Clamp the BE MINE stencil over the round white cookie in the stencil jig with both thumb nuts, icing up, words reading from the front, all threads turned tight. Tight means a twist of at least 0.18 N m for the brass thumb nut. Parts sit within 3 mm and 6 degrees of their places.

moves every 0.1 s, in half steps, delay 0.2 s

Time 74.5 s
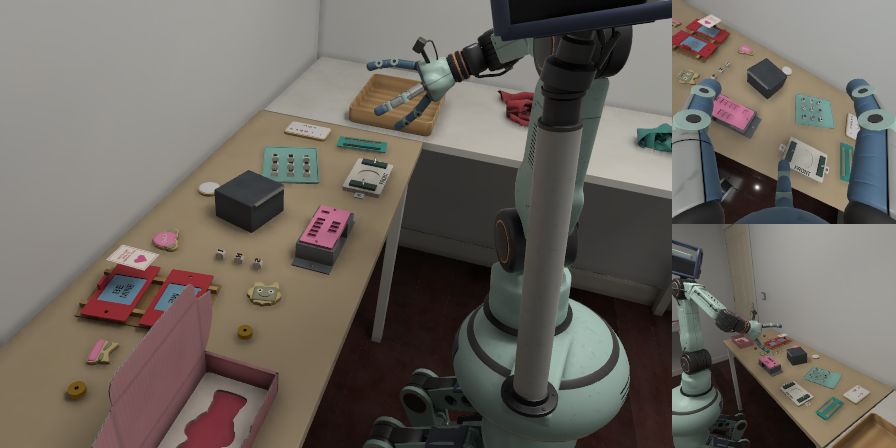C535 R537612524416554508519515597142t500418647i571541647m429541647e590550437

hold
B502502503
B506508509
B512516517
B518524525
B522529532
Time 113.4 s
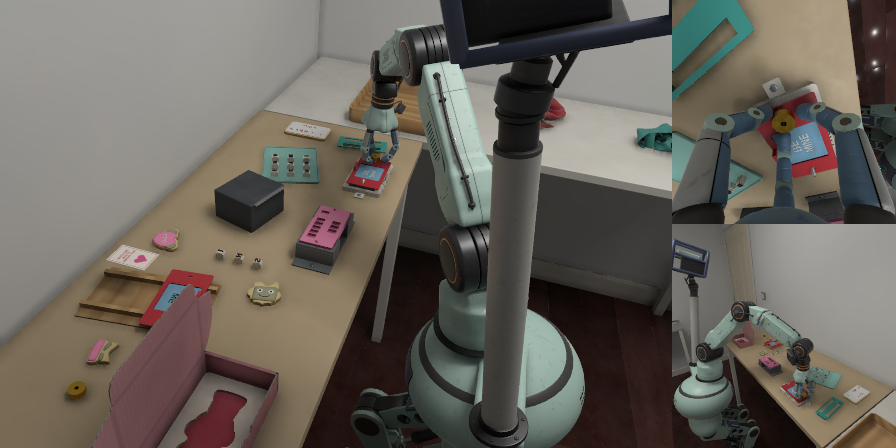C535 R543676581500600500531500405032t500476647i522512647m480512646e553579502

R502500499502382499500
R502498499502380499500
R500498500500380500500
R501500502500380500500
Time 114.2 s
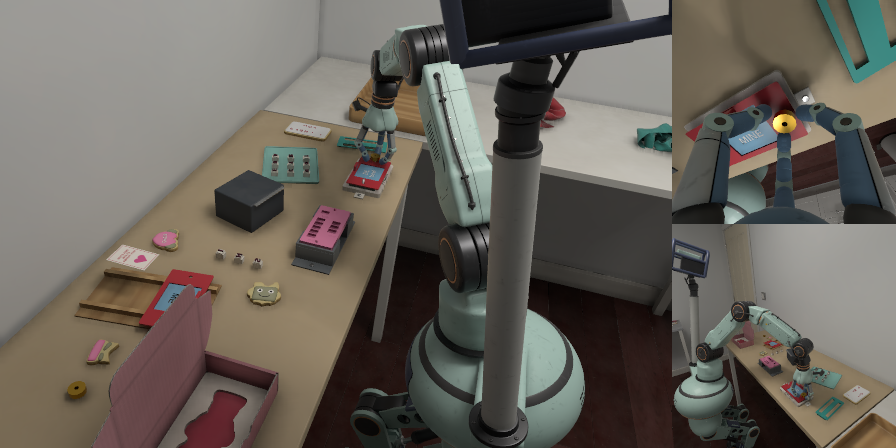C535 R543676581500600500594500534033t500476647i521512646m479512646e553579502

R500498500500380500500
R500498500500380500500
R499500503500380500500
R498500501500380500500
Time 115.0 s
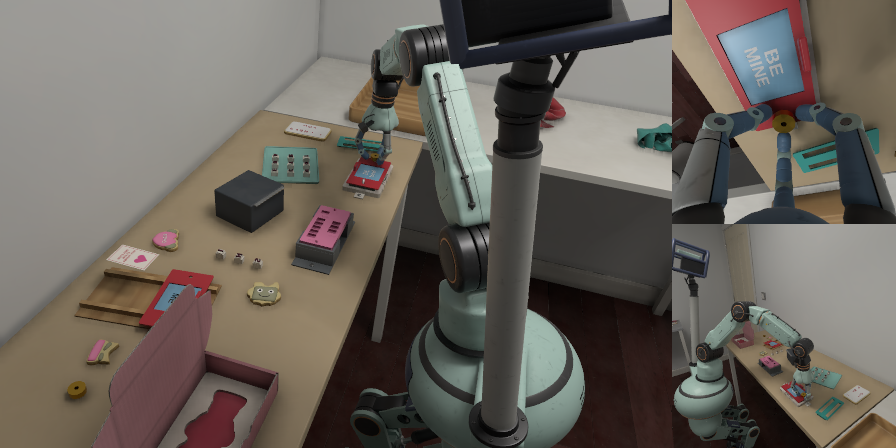C535 R543675582500600500446500584033t500476647i521512646m479512646e553579502

R498500501502382499500
R499498498500380500500
R499500498500380500500
R499500498502380499500
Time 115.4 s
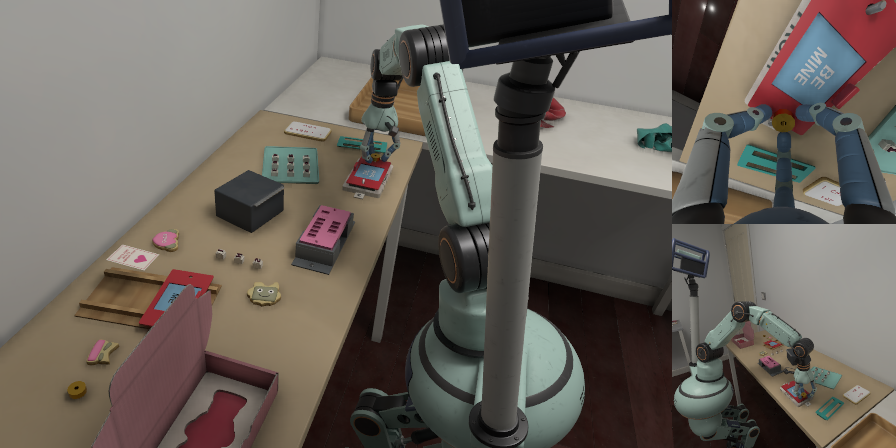C535 R543675582500600500400500510033t500476647i521512646m479512646e553579502

R499500498502380499500
R499498498500382500500t500506499i497498500m504498500
R500498500500380500500
R500500500502408499500m504498500
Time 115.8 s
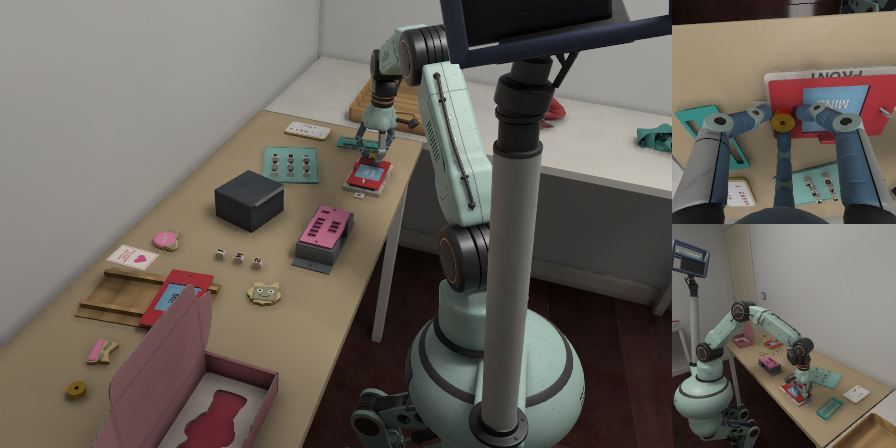C535 R543675581500600500431500428033t500476647i521512646m479512646e553579502

R499500498500456500500t500499500i497498500m504497500
R499500498500488500500i496498500m504497500
hold
Rt500502500i499500500m501499500
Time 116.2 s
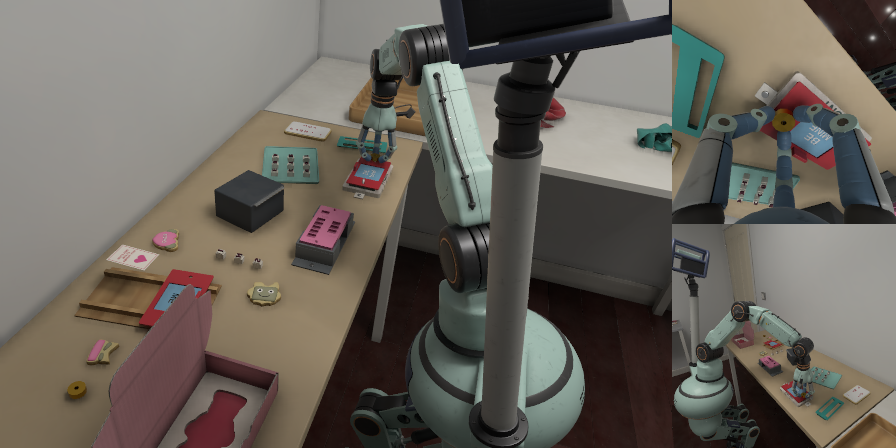C535 R543675581500600500487500401025t500479647i518510646m483510646e553579502

R498500501500528500500t500505498i495498497m505497497
R499500503500574500500t500509497i491495495m509495495
R501500502500608500500t500509496i488494494m511494494
R501500502498618501500m510494495
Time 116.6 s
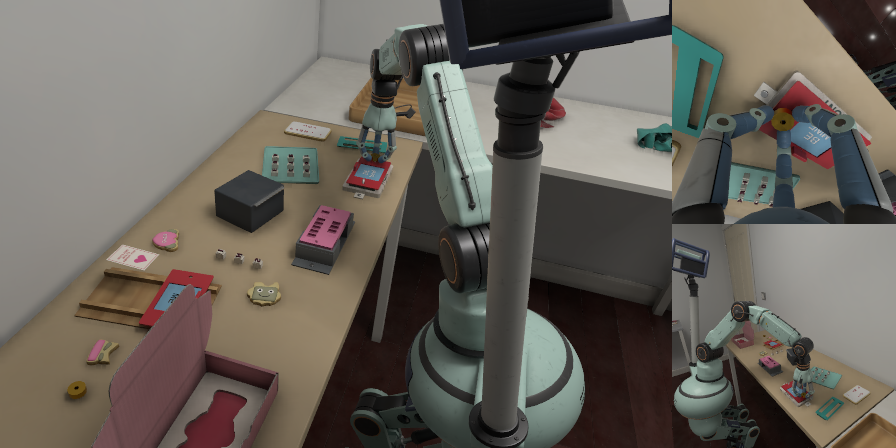C535 R543675581500600500480500402023t500478647i518510647m485509647e552579501

R501500502498620501500
R501500502500620500500i489495495
R502500499500620500500
R502500499500622500500
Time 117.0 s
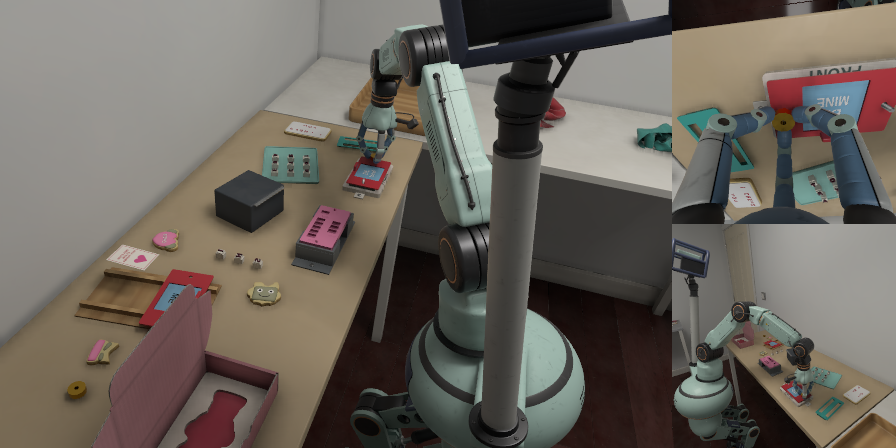C535 R543675582500600500414500449021t500480646i517509646m486509646e553579502

R502500499498622501500
R502500499498620501500
R502500499498620501500
R501500497500620500500
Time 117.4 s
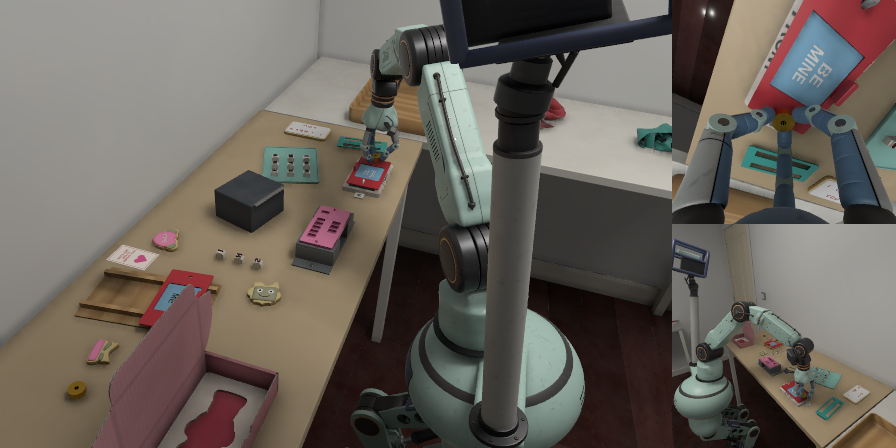C535 R543675582500600500407500536021t500480646i516510646m485509646e553579502

R501500497500620500500
R501500497498620501500
R501500497498622501500
R501500497500620500500
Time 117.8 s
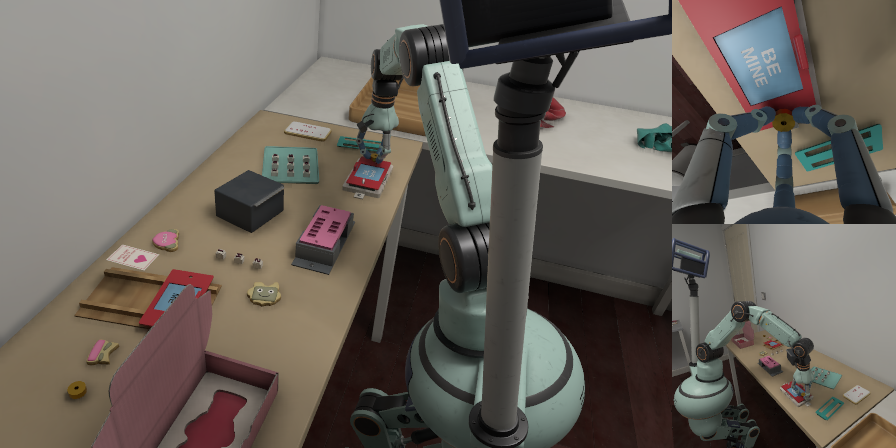C535 R543675582500600501470500595021t500480646i516510646m485509646e553579502

R498500496500618500500
R498500496498620501500
R499500498498622501500
R499500498500620500500
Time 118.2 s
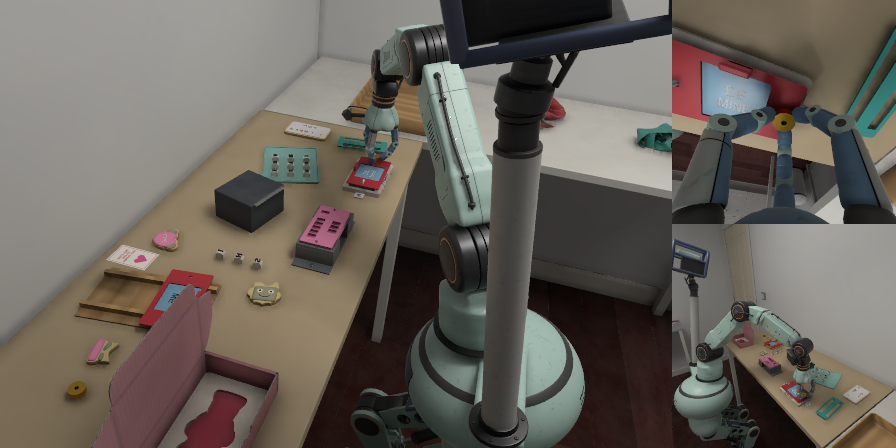C535 R543675581500600500556499583021t500481646i517510646m486509646e553579502

R498500496500620500500
R497500499500618500500
R497500499500620500500i489496495m509492495
R497500499500620500500i488496495
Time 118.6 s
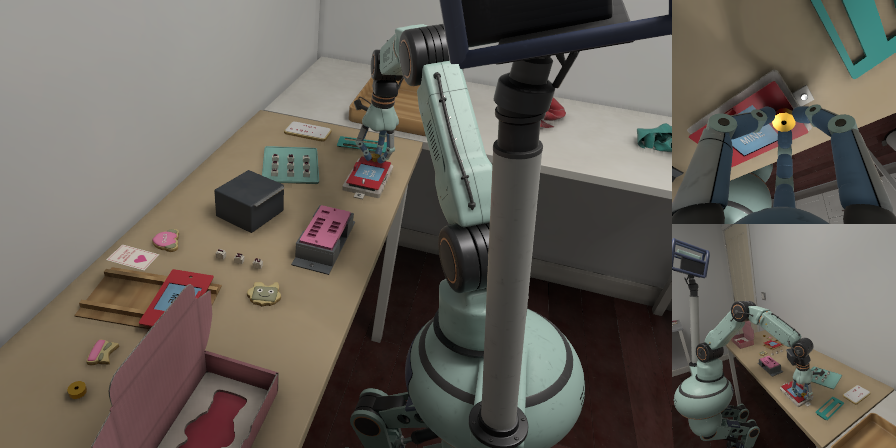C535 R543675581500600500600500508021t500480646i517510646m486509646e553579502

R498500501500620500500t500503499i494498498m505496498
R498500501500620500500t500501500i500499500m500501500
R498500501500594500500t500498500i502501500m499502500
R498500501500544500500t500497500i503502500m497502500
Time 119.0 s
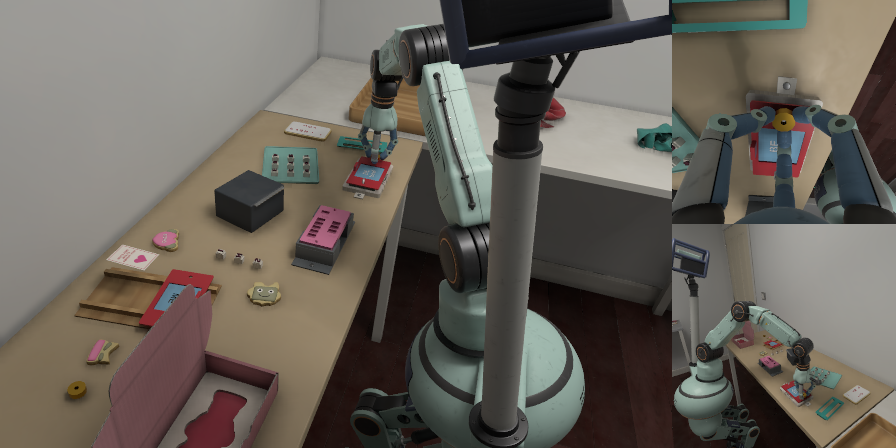C535 R543675581501600500568500427022t500480646i517510646m486509646e552579502

hold
R500500500500502500500
Rm496502500
Ri501500500m496501500
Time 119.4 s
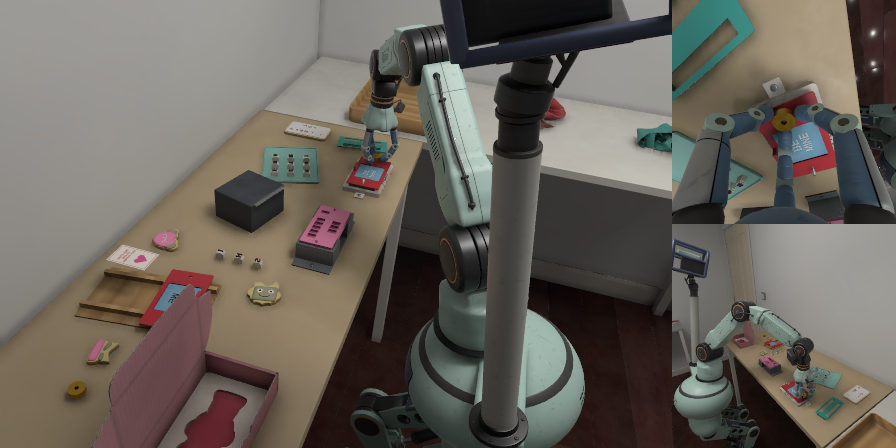C535 R543675581501600500531500405028t500477646i520511646m483511647e552579502

R500500500500472500500t500499500
R502500499500424500500i501501500
R502500499500392500500
R502500499500382500500
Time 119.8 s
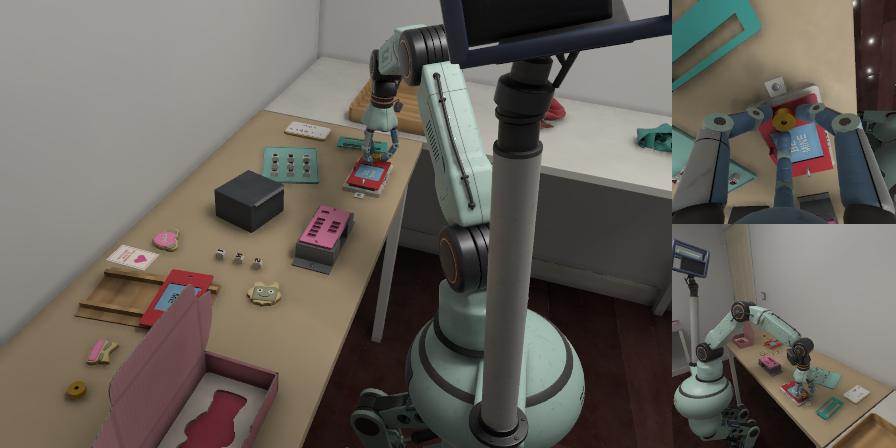C535 R543675581501600500546500411032t500476646i521512646m479512647e552579502

R500500500500380500500
R500500500501380502500
R503500501501380502500
R503500501500380500500
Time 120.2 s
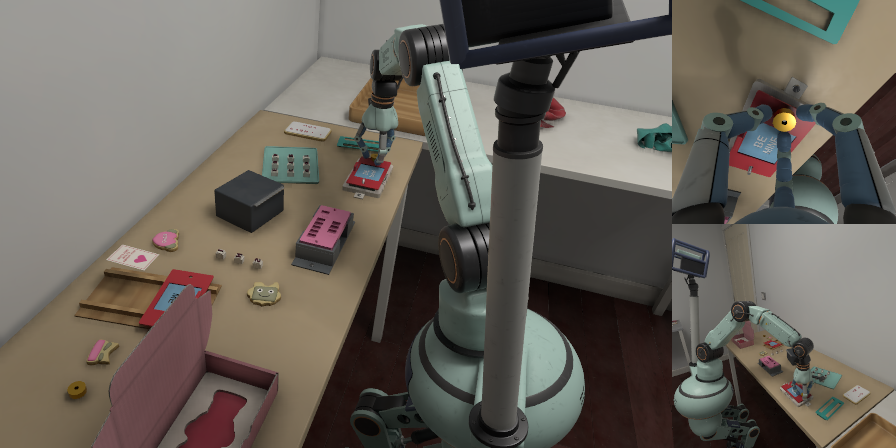C535 R543675581500600500598500478033t500476646i521512646m479512647e552579502

R501500502502380499500
R501500502502380499500
R500498500500380500500
R500500500500380500500
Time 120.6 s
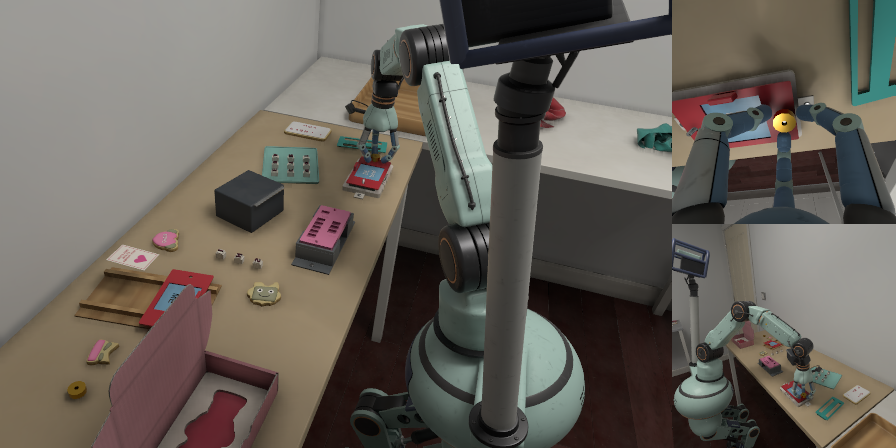C535 R543675581500600501578500563033t500476646i521513646m479512647e553579502

R501500502500380500500
R501500502500380500500
R499500503500382500500
R498500501502382499500
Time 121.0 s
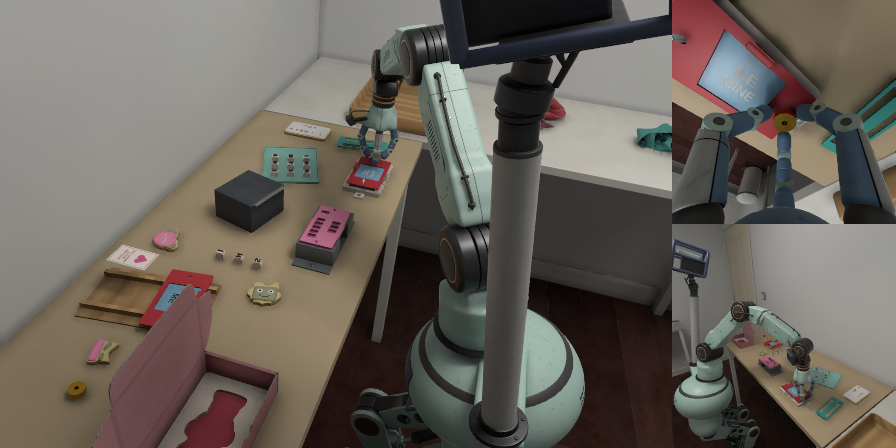C535 R543675582500600500498500600033t500476646i521513646m479512647e553579502

R498500501502380499500
R497500499500380500500
R500500500500378500500
R500500500500378500500
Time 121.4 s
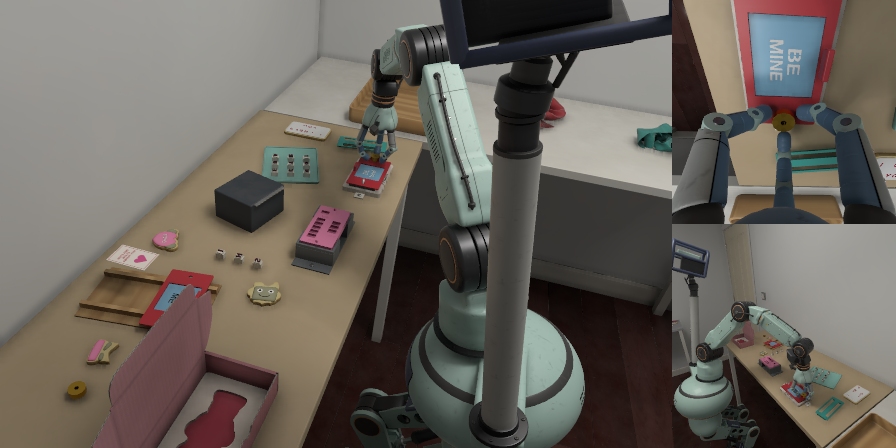C535 R543675582500600500421500562033t500476646i521513646m479512647e553579502

R499500498502380499500
R497500499502380499500
R497500499502380499500
R499500498500380500500
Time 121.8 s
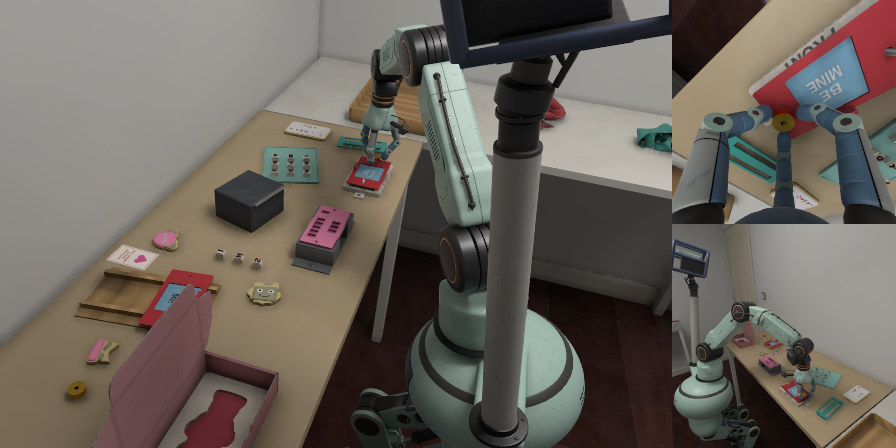C535 R543675582500600500403500476033t500476646i521513646m479512647e553579502

R499500498500382500500t500504500i496497500m504497500
R500500500502380499500
R500500500502406499500t500504500m504497500
R499500498500452500500t500499500i496498500m505498500
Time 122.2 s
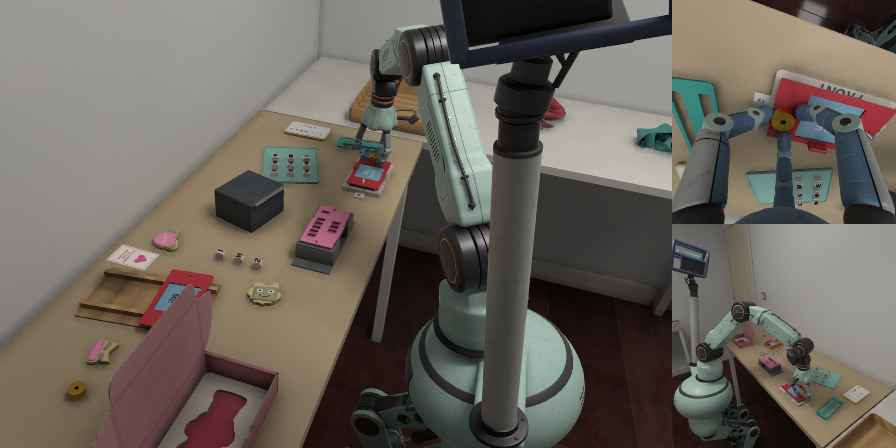C535 R543675581500600500457500410030t500477646i520512647m480511647e553579502

Ri500500499m505498500
R500500500m505498500
Rt500501500i498499499m501499499
Rt500505499i493496498m505497497
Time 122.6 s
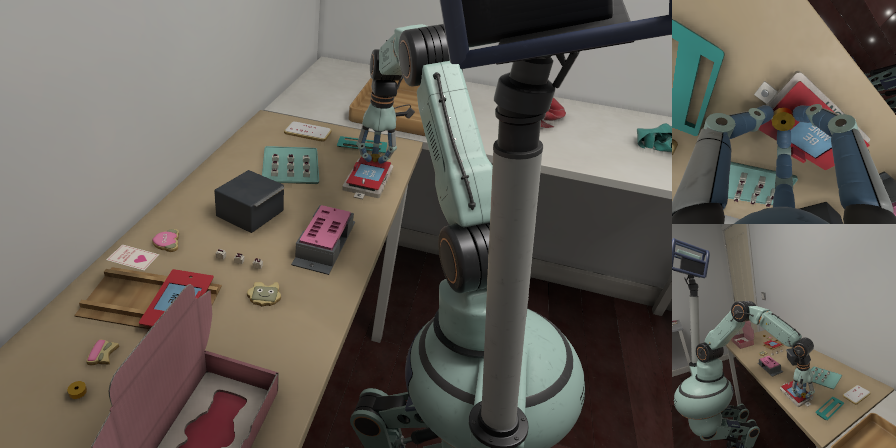C535 R543675581500600500489500401025t500477647i519511646m485509647e552579502

Rt500506498i492495497m506496496
R503500501t500504498
Rt500504498i493496497m507496497
Rt500505498i492495497m508495496
Rt500506498i491494496m509495495
Rt500507498i490494496m510494495
R501500502500508500500t500507497i489493495m511493494
R501500502500550500500
R501500502500596500500
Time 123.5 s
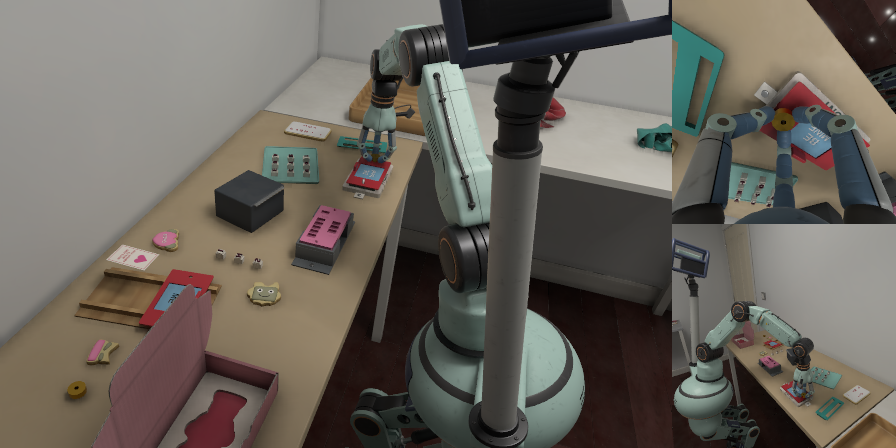C535 R543675581500600500488500401022t500480646i517510646m486509646e553579502

R501500502500616500500
R503500503500620500500
R503500503498620501500
R503500501498622501500
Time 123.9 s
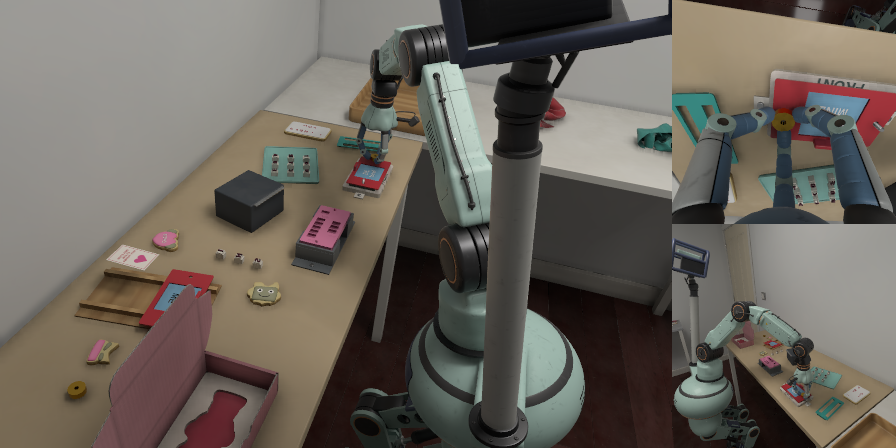C535 R543675581500600500428500431022t500480646i516510646m486509646e553579502

R503500501500622500500
R504500500500622500500
R504500498498622501500
R504500498498622501500
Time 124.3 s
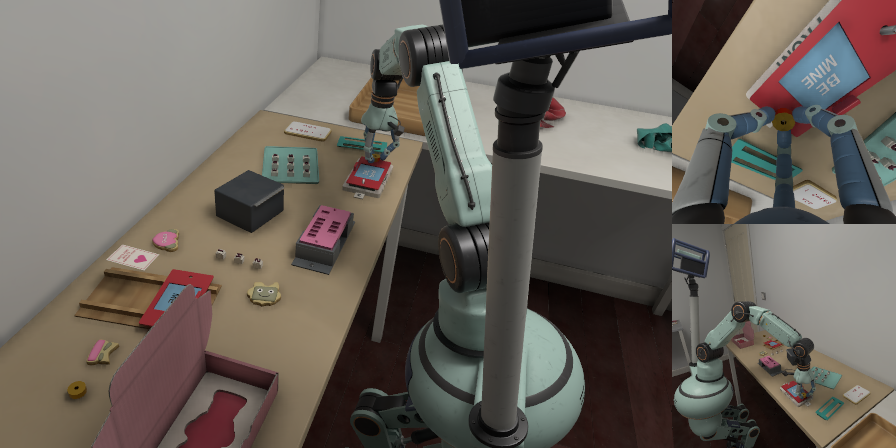C535 R543675582500600500401500513021t500480646i517510646m486509646e553579502

R504500498498622501500
R504500498498622501500
R503500497497622499500i488493494
R501500497499622498500
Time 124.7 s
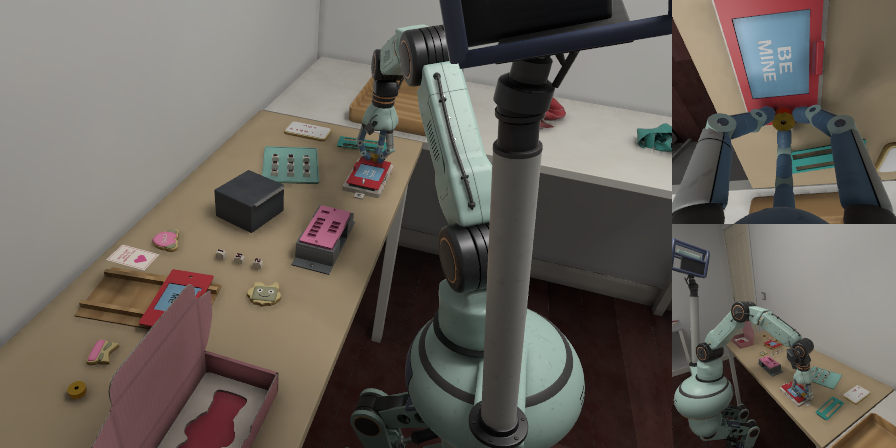C535 R543675582499600500449499586021t500480646i517510647m486509646e553579502

R501500497500622500500
R500500496500622500500
R500500496498620501500
R498500496498620501500
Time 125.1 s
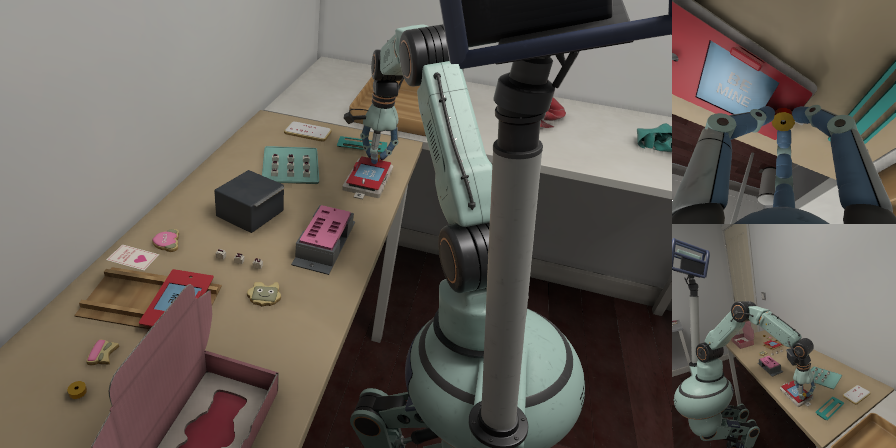C535 R544675582500600500537500593021t500480646i517510646m486508646e553579502

R499500498500620500500
R497500499500620500500
R497500499500620500500
R497500499500620500500
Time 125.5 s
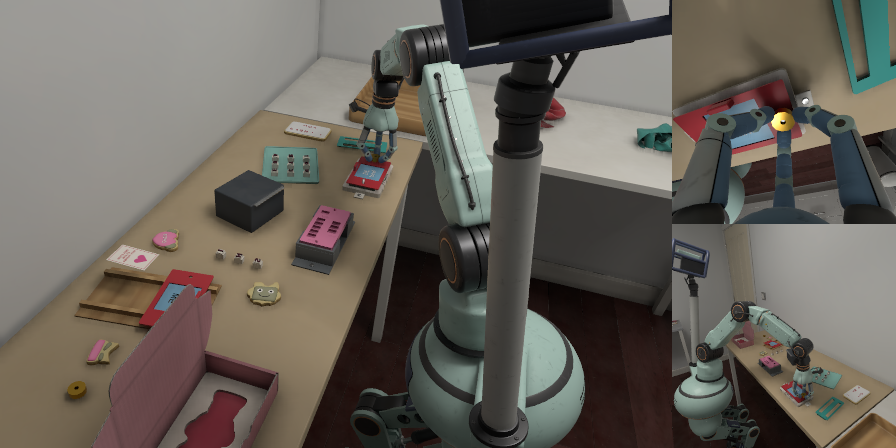C535 R544675581500600500596500529021t500479646i516510646m486508646e553579502

R497500499500618500500
R498500501500620500500t500505498i491495496m508496496
R498500501500620500500t500502500i497498499m503499499
R499500503500614500500t500499500i501501500m499500500
